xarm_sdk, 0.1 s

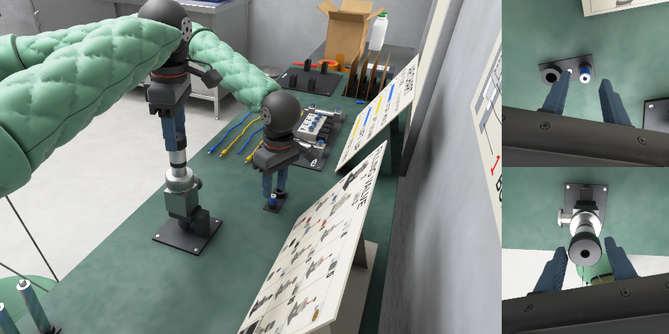R 710 -57 1029, 0 0 -100, -8 -100 0, 50. L 917 35 844, 0 0 -100, -71 -71 0, 39. Camera 871 -671 1378, -1 83 -56, 100 4 3
right.set_servo_cartesian([710.0, -57.1, 1029.0, 180.0, 0.0, -4.5])
right.set_gripper_position(385)
left.set_servo_cartesian([917.4, 34.7, 843.9, -179.9, 0.1, -44.9])
left.set_gripper_position(300)

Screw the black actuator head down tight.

right.set_servo_cartesian([710.3, -57.4, 1028.5, 180.1, 0.0, 23.7])
left.set_servo_cartesian([917.4, 34.7, 844.0, -180.0, 0.1, -44.9])
